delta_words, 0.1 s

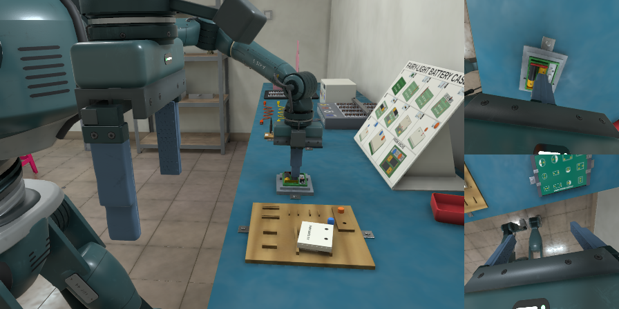R -72 126 282, 0 100 0, -11 0 -99, 110. L 147 333 819, -1 100 0, 99 1 -12, 0. Base. Camera 1172, -1 33 94, 100 2 0

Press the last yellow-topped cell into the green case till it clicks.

R right 2 away 1 tipaway 0 L left 2 down 20 away 1 tipleft 1 B500500500
